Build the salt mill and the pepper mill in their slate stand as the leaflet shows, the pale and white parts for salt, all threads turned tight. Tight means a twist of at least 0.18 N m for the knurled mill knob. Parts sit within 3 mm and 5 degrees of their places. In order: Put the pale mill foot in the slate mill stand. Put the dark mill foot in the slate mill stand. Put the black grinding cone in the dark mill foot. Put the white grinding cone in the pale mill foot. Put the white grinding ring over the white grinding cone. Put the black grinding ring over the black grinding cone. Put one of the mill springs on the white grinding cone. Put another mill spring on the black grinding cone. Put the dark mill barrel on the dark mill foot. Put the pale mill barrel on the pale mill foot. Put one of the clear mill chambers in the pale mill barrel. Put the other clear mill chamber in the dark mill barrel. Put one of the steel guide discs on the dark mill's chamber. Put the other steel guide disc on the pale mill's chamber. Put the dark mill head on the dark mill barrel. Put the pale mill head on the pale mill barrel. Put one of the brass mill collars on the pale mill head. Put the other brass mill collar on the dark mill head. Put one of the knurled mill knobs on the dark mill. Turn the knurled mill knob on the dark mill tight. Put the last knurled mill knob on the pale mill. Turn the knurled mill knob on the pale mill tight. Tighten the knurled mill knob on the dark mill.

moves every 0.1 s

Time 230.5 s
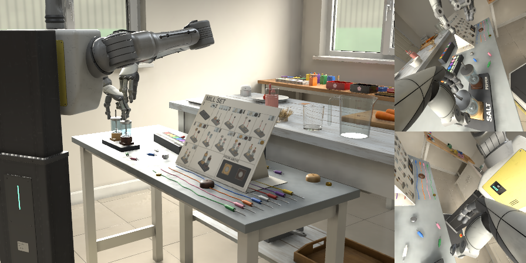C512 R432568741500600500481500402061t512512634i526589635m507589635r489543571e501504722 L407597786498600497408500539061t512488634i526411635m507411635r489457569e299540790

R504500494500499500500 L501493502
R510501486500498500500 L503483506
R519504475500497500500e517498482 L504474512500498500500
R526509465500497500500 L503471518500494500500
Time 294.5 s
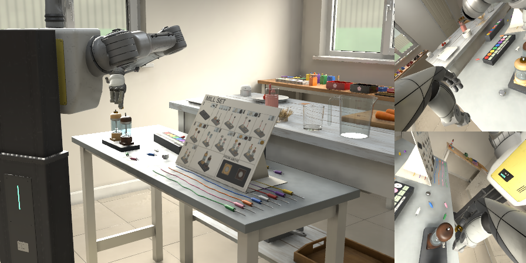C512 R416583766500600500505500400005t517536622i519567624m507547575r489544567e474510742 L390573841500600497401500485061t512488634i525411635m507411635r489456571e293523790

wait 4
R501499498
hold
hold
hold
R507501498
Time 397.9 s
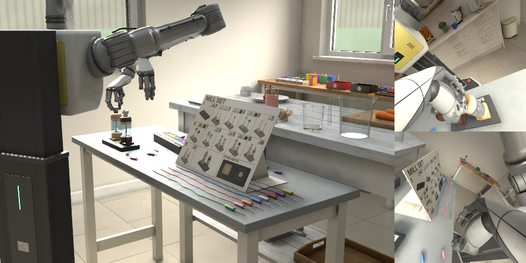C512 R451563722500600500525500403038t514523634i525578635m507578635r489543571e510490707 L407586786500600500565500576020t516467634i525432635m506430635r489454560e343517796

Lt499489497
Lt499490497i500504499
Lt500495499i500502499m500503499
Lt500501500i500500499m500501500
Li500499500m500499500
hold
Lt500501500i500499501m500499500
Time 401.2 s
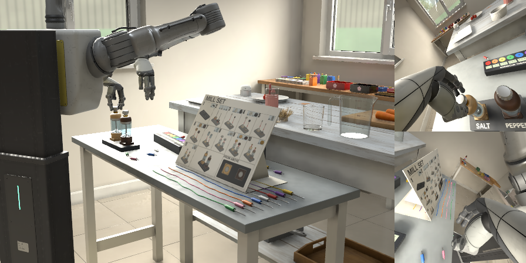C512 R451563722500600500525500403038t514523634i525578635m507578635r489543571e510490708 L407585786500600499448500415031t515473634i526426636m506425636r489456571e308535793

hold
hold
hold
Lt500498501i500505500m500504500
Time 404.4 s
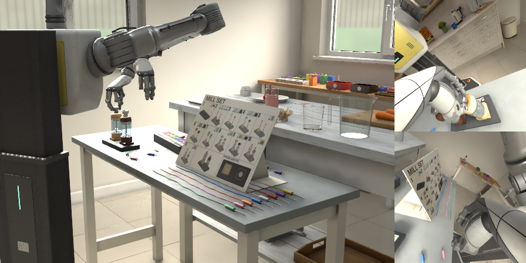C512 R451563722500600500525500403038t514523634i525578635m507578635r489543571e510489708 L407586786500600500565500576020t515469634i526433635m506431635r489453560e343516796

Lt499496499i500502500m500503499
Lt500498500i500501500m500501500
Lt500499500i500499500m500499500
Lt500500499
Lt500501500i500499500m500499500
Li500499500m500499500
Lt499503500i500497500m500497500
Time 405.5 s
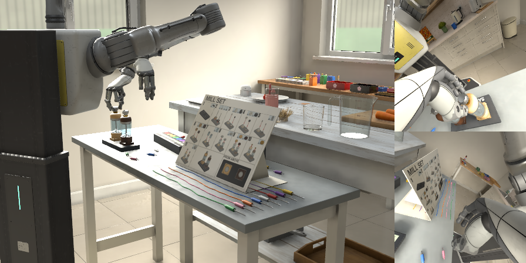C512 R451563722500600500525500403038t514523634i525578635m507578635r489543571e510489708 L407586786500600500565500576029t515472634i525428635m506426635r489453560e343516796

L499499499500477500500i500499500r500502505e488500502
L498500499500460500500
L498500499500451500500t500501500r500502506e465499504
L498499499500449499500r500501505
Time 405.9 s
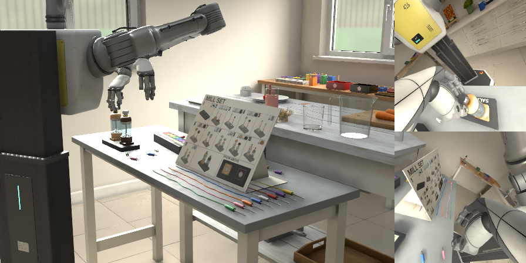C512 R451563722500600500525500403038t514523634i525578635m507578635r489543571e510489708 L407586786499600501522499597030t515472634i525426635m506426635r489455566e334516797

L498499500500449499500r500501505e456496500
L498499499499449499500
L499499499499448499500e454490495
L499499499500449499500i500499500r500500501
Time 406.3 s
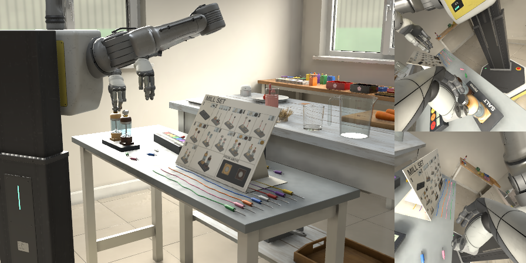C512 R451563722500600500525500403038t514523634i525578635m507578635r489543571e510489707 L407586786499600501450499587030t515473634i525426635m506426635r489456571e315512796

L499499500501449499500e465479492
L499500500501450499500e474469491
L499498499500456498500
L500498496499463498500e481501495
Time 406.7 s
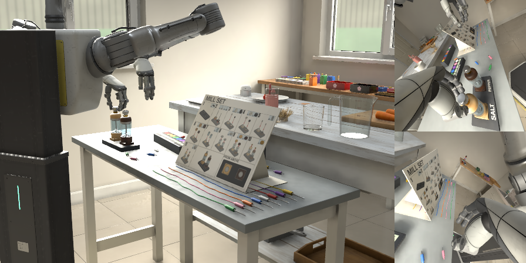C512 R451563722500600500525500403038t514523634i525578635m507578635r489543571e510490708 L407586787498600501406498534031t515473634i525426635m506426635r489456571e304501793

L500499495500464499500e475540497
Re499501501 L499500497501458499500e476562497
L499500499501451498500
L500499500501448498500
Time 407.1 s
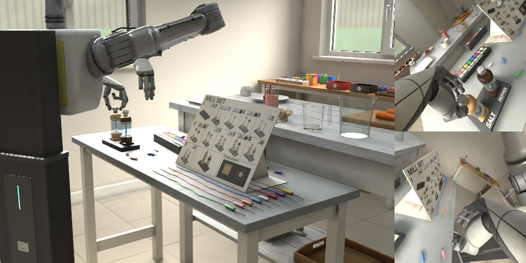C512 R451563722500600500525500403038t514523634i525578635m507578635r489543571e510489707 L407586786499600499403498475031t515473634i525426635m506426635r489456571e296520791

L501499499501448499500
L502499498501449500500
L501499499501455500500e539521507
L500499498501473500500
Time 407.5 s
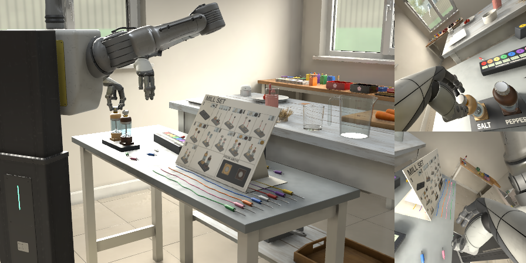C512 R451563722500600500525500403038t514523634i525578635m507578635r489543571e510489708 L407586786500600499443499418031t515473634i525426635m506426635r489456571e307533793

L499500498
hold
hold
L499499499m500501500
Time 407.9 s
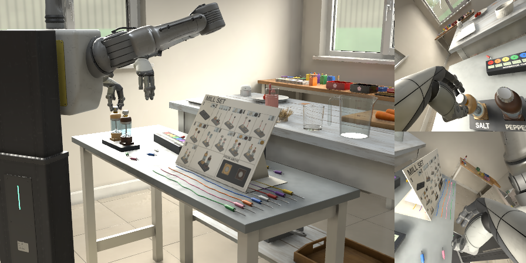C512 R451563722500600500525500403038t514523634i525578635m507578635r489543571e510489708 L407586786500600500450500413031t515473634i525426635m506426635r489456571e309534794

Lt501497500i500503500m500505500
Lt501496500i500504500
Li500504500m500504499
Lt500497500i500504500m500500499
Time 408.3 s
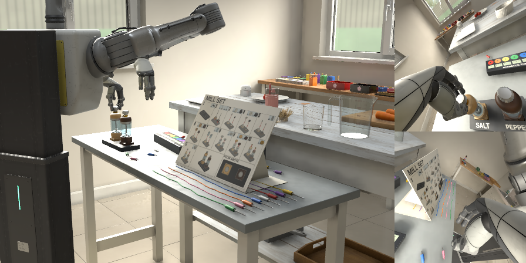C512 R451563722500600500525500403038t514523634i525578635m507578635r489543571e510489708 L407586786500600500450500414024t515470634i525429635m506430636r489456571e309534794

Lt500494498i500502499m500505498
Lt501485496i499506498m500509497r500500497
Lt502480493i499508497m500512495
Lt501481494i499508498m500512496r500500497
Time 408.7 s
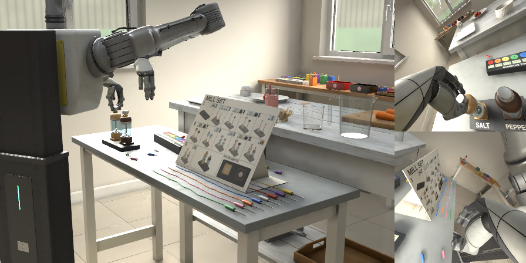C512 R451563722500600500525500403038t514523634i525578635m507578635r489543571e510489708 L407586786500600499450500414020t516467633i525431634m507430635r489456569e309534794

L500499499500514500500t501480494i499509498r500500497
L500499499500534500500t501481494r500500497
L499499499500547500500t501480493m499512495r500500497e464477493
L498499499500551499500t501479493r500499497
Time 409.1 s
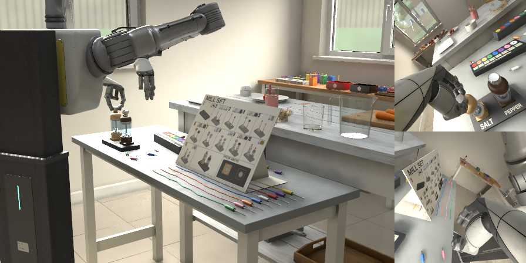C512 R451563722500600500525500403038t514523634i525578635m507578635r489543571e510489708 L407586785499600500415499448019t516467633i525432635m507431635r489456565e300528792

L499499499500551499500t501481494i499507498m499511496r500499497
L500499500500550499500t501483495r500499497
L500499500499547499500t501484495i499506498m500510496e512448503
L500498500499542499500t501485495i499505498r500499498
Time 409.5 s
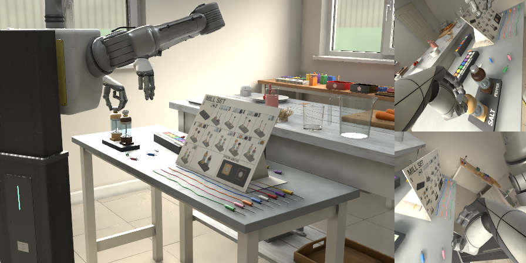C512 R451563722500600500525500403038t514523634i525578635m507578635r489543571e510489708 L406586786499600500400499508019t516467633i525433635m506431635r489455562e297511792

L501498501500540500500t500486496m500509497e526467505
L501498500500542500500t500486496r499499499
L501498498499545500500t500485496
L501498497499548500500t500485495m500510496e533521509
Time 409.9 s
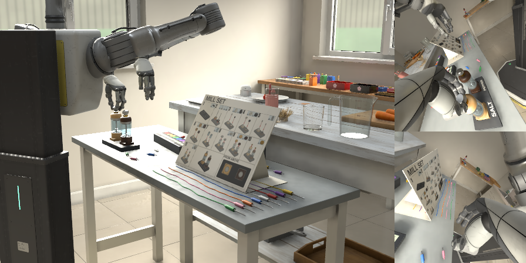C512 R451563722500600500525500403038t514523634i525578635m507578635r489543571e510489708 L406586786500600501428499570019t516467633i525432634m506431635r489454560e307507794

L501498497499550500500t500485495
L501498497499551501500t500485495
L501498497499552501500t500485495e551513505
L500498498500552501500t500484495i499506498
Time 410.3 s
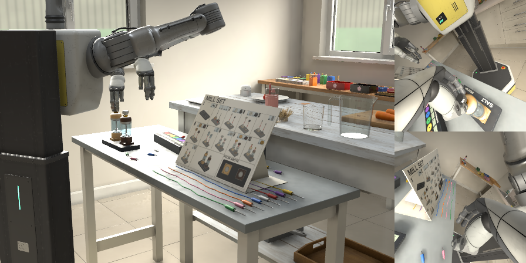C512 R451563722500600500525500403038t514523634i525578635m507578635r489543571e510489708 L407586786501600500494500600019t516467633i525432635m506431635r488454560e324514797

L500498498500551501500t500484495m500511496e550504500
L500498498500551501500t500484495i499507498
L500498498501550501500t500484495
L500498499501535501500t500484495e529500497
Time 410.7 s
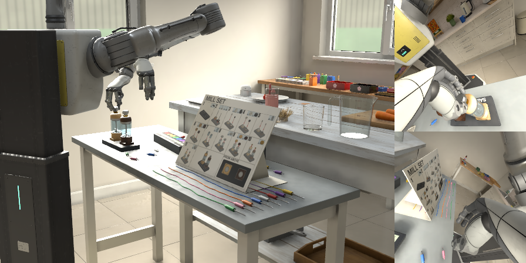C512 R451563722500600500525500403038t514523634i525578635m507578635r489543571e510489708 L407586786501600500560500580019t516467633i526432635m506431635r488454560e340515796

L500498499500516501500t500484495i499506498
Lt500484495
Lt499485496
Lt499485496
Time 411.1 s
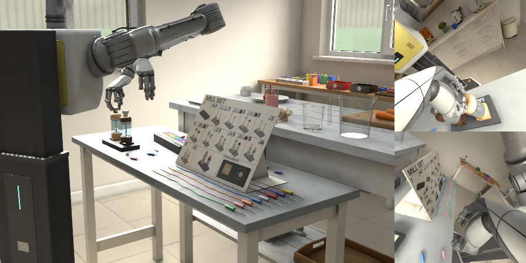C512 R451563722500600500525500403038t514523634i525578635m507578635r489543571e510489708 L407586786500600500565500576019t516467633i526432635m506431635r488454560e344515796

Lt499485496
Lt500491498i499503499m500506498
Lt500498500i500501500m500501500
Lt500500499i500499500m500499500
Lt500500499
Lt500500499i500499500m500499500
Lt500501500i500499500
Lt500502500i500497500m500498499
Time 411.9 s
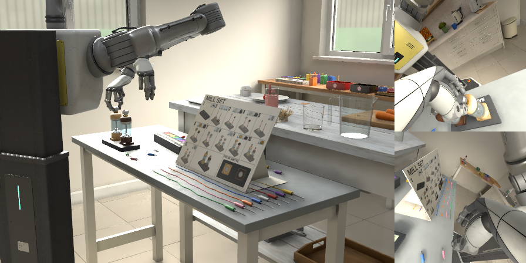C512 R451563722500600500525500403038t514523634i525578635m507578635r489543571e510489708 L407586786500600500565500576024t515470633i526430635m506429636r488454560e344515796

Li500498500
L499499499500492500500
L499499499500473500500
L498500499500457500500e472500503
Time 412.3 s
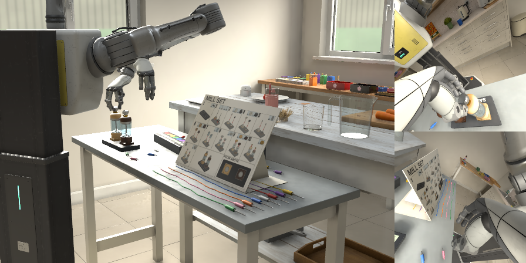C512 R451563722500600500525500403038t514523634i525578635m507578635r489543571e510489708 L407586785500600500552500586027t515471633i526428635m506427635r488454560e341515796

L497500500500451499500
L498499500500449499500t500499500
L499499499500449499500e455496499
L499499499500449499500
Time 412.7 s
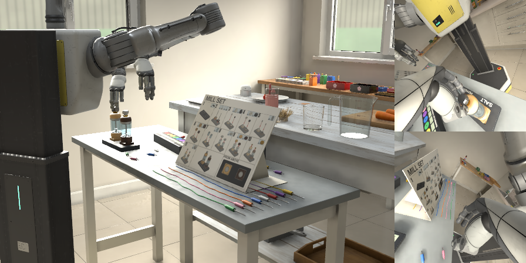C512 R451563722500600500525500403038t514523634i525578635m507578635r489543571e510489707 L407586786499600500491500600028t515472633i526428635m506427635r488454560e324513797

L499498500500449499500e457488495
L499498499500449499500
L499499500501449499500t500498500e466474491
L499500499501451499500e478466491
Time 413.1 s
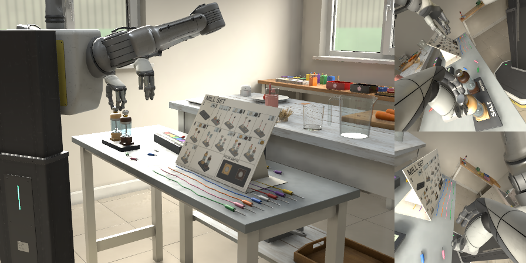C512 R451563722500600500525500403038t514523634i525578635m507578635r489543571e510489708 L407586786498600501420498560027t515471633i526428635m506427635r488454560e308505794

L500498498500458498500t500499500
L500498496499465498500m500499500r500501501e482507496
L500500495500464499500e472545498
L499500498501457499500r500500501e475567498
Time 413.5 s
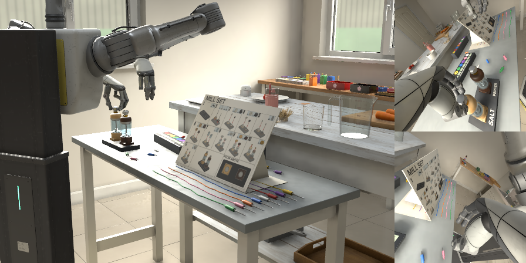C512 R451563722500600500525500403038t514523634i525578635m507578635r489543571e510489708 L407586785498600499400498508027t515471633i526428635m506426635r488455561e299506792

L499499500501451499500
L500498500501449499500
L501498499502449499500t500501500i500499500r500501503e522532505
L502499499502449499500r501501505
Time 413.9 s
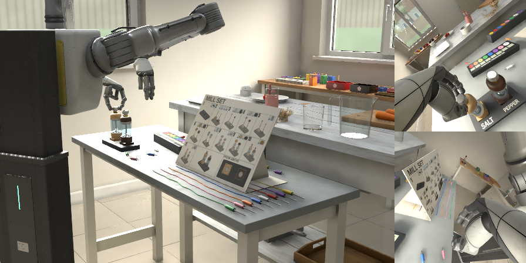C512 R451563722500600500525500403038t514523634i525578635m507578635r489543571e510489708 L406586786499600499415498448027t515471633i526428635m506426635r488454561e300526792

L501499499501456500500t500502501i500498501r501502507
L500499499501475500500m501500501r500501506
Lm501500500r500501504
Lr500500502
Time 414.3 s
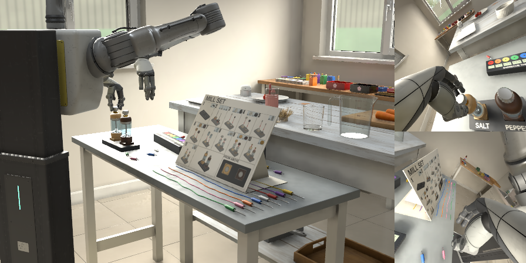C512 R451563722500600500525500403038t514523634i525578635m507578635r489543571e510489708 L407586786500600499450500413030t515473634i526426636m507426636r489456570e309532794

Lr500500501
Lr500500501
Lt501497500i500504500m500502500
L500500499t501495500i500506500m500504500
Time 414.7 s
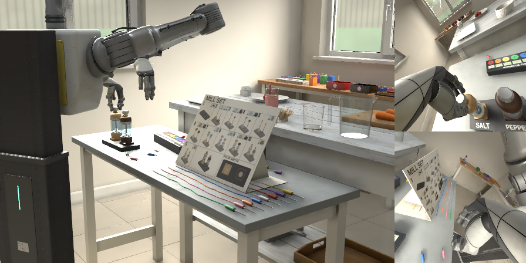C512 R451563722500600500525500403038t514523634i525578635m507578635r489543571e510489708 L407586786500600500450500413027t515471634i526428636m507427635r489457571e309532794

Lt501495500m500504500
Lt500497499i499503499m500501500
Lt501487497i499506498m500505498r500500498
Lt502479493i498510496m499510496r500500497
L500499499500508500500t502480494r500500497
L500499499500526500500t501483495i499509498r500500497
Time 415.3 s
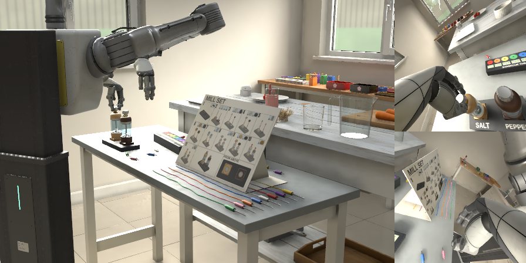C512 R451563722500600500525500403038t514523634i525578635m507578635r489543571e510489708 L407586786500600500446500416020t516467634i525432635m506430635r489457568e308532794

L499498499500543500500t500488497i499507499m500507498r500500497e466477494
L498498499500550500500t500486496i499507498r500500497
L499498499500551499500t500486496r500499497
L500499500499550499500t500487496i499506498r500499497
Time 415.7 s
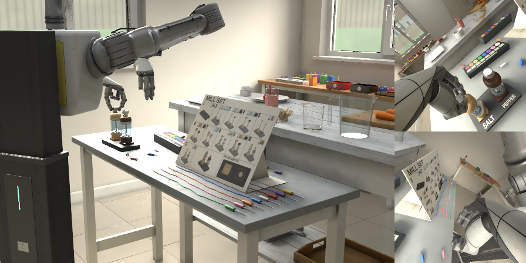C512 R451563722500600500525500403038t514523634i525578635m507578635r489543571e510490707 L406586785498600501406499467019t516467634i525433635m506430635r489456565e297521791

L500499499499548499500t500489497i499505499m501506498r500499497e506452501
L500498500499542499500t500490497
L501498501499538499500t499490497m500505498r500499498e526460504
L501498500500537500500t499490497
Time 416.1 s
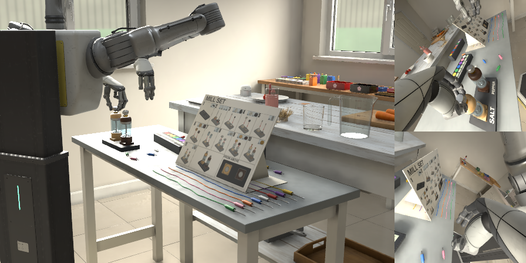C512 R451563722500600500525500403038t514523634i525578635m507578635r489543571e510489708 L406586786499600500404499529020t516467634i525433635m507430635r489455561e301503792

L501498499500540500500t499491498i500504499r500498499e527505508
L500499497499544500500t499491498
L500498497499548500500t499491498
L501498497499550501500t499491498e542522508
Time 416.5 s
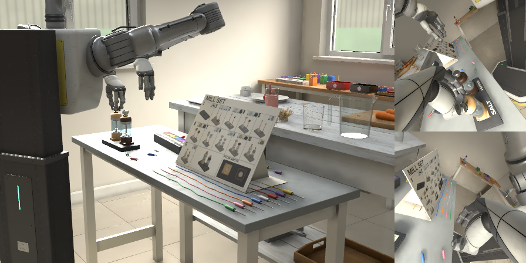C512 R451563722500600500525500403038t514523634i525578635m507578635r489543571e510489708 L406586786500600501439499579020t516468634i526433635m506430635r489453560e312508795

L501498497499551501500t499491498m500504499
L501498497499552501500t499492498i499503499e551512504
L501499498500552501500t499492498
L500499498500551501500t499493498e549504499
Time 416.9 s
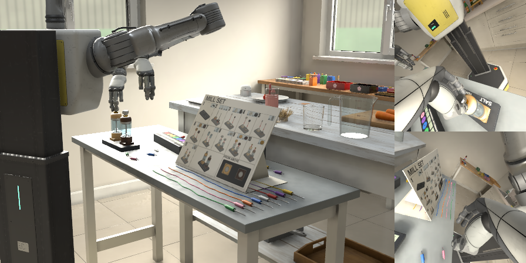C512 R451563722500600500525500403038t514523634i525578635m507578635r489543571e510489708 L407586786501600500508500600020t516467634i526433636m506429635r489453560e330514797

L500499498500551501500t498494498i499503499
L500498498501547501500t498494498r500501501
L500498498501529501500t498494498
Lt499491498i499504499m500505498
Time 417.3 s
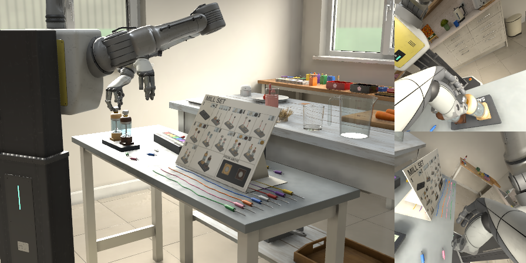C512 R451563722500600500525500403038t514523634i525578635m507578635r489543571e510489708 L407586786501600500564500577021t516468634i526433635m506430635r489454561e343515796

L498499499500502501500t499489497i499505498r500500499
Lt499488497m500506497
Lt498489497
Lt498488497i499505499
Lt499491498i500504499m500505499
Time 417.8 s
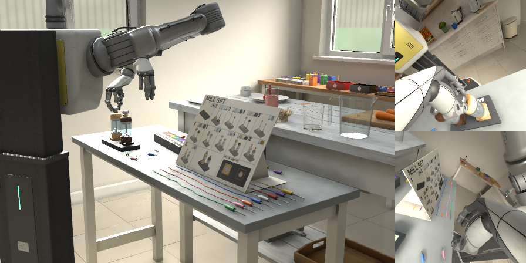C512 R451563722500600500525500403038t514523634i525578635m507578635r489543571e510489708 L407586786500600500565500576020t516467634i526433635m506430635r489454560e344515796

Lt500498500i500501500m500501500
Lt500501500i500499500m500499500
hold
Lt500501500i500499500
Li500499500m500499500
Lt500502500i500497500m500497500
hold
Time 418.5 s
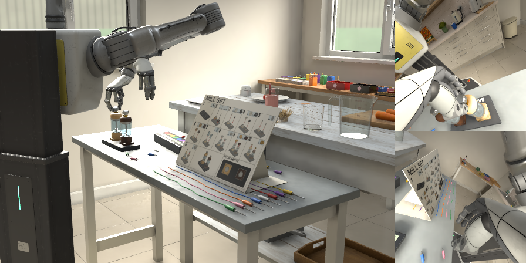C512 R451563722500600500525500403038t514523634i525578635m507578635r489543571e510489708 L407586786500600500565500576024t515470634i526431635m506428635r489454560e344515796

Lt500502499m500499500
Lm500501500
L499499499500495500500e500499500
L499499499500478500500i500499500r500501502e490499502
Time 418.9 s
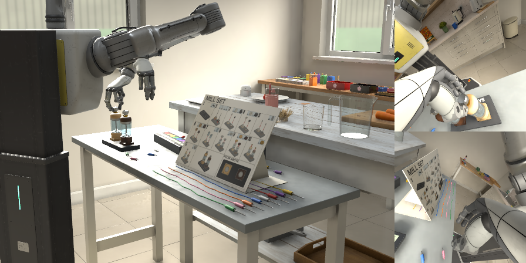C512 R451563722500600500525500403038t514523634i525578635m507578635r489543571e510489708 L407586786500600500565500576029t515472633i526428635m506426635r489454560e343514796

L499499499500460499500t500500501i500498500r500501504
L498499500500451499500m500499500r500501505e465499504
L498499500500449500500r500501506
L499499500500448500500r500501504e458495500
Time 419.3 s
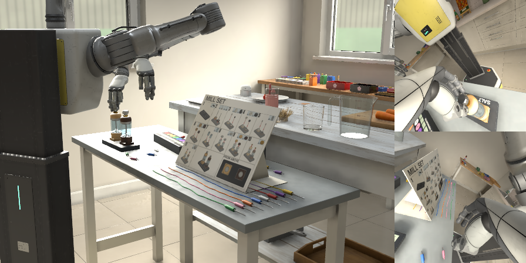C512 R451563722500600500525500403038t514523634i525578635m507578635r489543571e510489708 L407586786499600501504499600030t515473634i526427635m506426635r489455566e330513797

L499499499500449499500r500501503
L499498499500449499500e455488495
L498499499500449499500
L498499500500451499500e467478492
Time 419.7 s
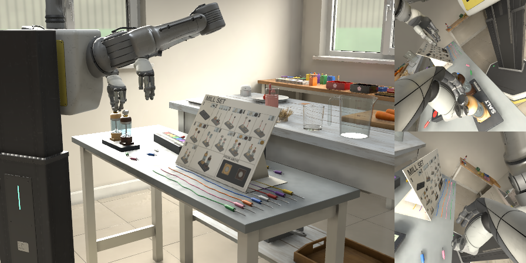C512 R451563722500600500525500403038t514523634i525578635m507578635r489543571e510489707 L407586786498600501436498576030t515473634i526426635m506426635r489456569e312507795

L499499500501453498500
L500499499501458498500r500500501
L500498496500464498500r500500502e484497495
L500498496500466499500e476531497
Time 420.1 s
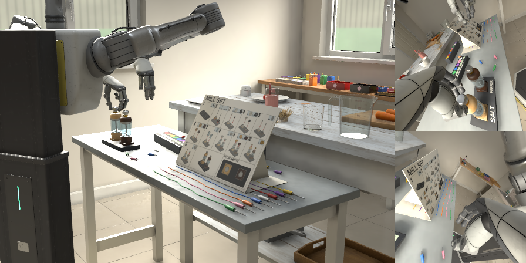C512 R451563722500600500525500403038t514523634i525578635m507578635r489543571e510489708 L407586786498600500403498525030t515472634i526426635m506426635r489456570e303499792

L499500497500460499500e473555498
L499500499501453499500
L500498500501449498500
L501500499501449499500r500500501
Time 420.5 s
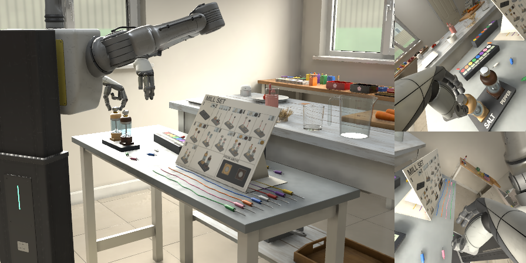C512 R451563722500600500525500403038t514523634i525578635m507578635r489543571e510489708 L406586786499600499407499463030t515472634i526426635m506426635r489456571e297520792

L501499499501449499500
L501499499502451500500e540525508
L501499499502467500500
hold
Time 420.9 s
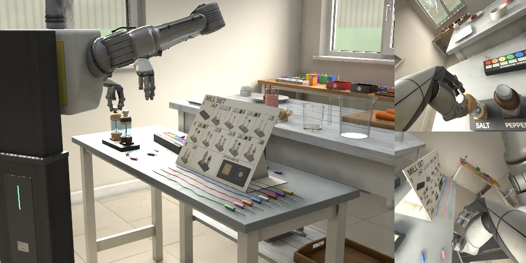C512 R451563722500600500525500403038t514523634i525578635m507578635r489543571e510489708 L407586786501600499448500414030t515472634i526426635m506426635r489456572e309530794

hold
hold
hold
Lt500498500i500501500m500501500
